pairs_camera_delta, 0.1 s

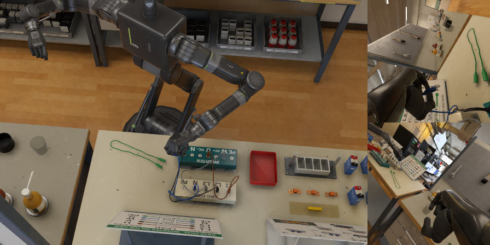R -650 -301 1905, 14 82 56, 31 50 -81, 10, tips 18 29 106, 17 65 108, 6 43 74, -10 40 66, -22 39 60. L -44 149 1733, -26 92 29, 92 15 35, 1, tips 19 -35 106, 19 -56 107, 7 -45 63, -10 -44 55, -22 -42 50. Base. Camera 1716, 1 -53 -85

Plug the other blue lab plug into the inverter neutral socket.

R: position x=+0 y=+0 z=+0 thumb thumb_x=+0 thumb_y=+0 thumb_z=+0 index index_x=+0 index_y=+0 index_z=+0 middle middle_x=+0 middle_y=+0 middle_z=+0 ring ring_x=+0 ring_y=+0 ring_z=-1 little little_x=+0 little_y=+0 little_z=+0 | L: position x=+20 y=-12 z=+11 rotation rx=-7.9 ry=+6.7 rz=+3.9 grip=-1 thumb thumb_x=+1 thumb_y=-15 thumb_z=-8 index index_x=+3 index_y=+14 index_z=-9 middle middle_x=+0 middle_y=+0 middle_z=+0 ring ring_x=+0 ring_y=+0 ring_z=+0 little little_x=+1 little_y=+0 little_z=+0 | base forward=+0 left=+0 turn_left=+0.0
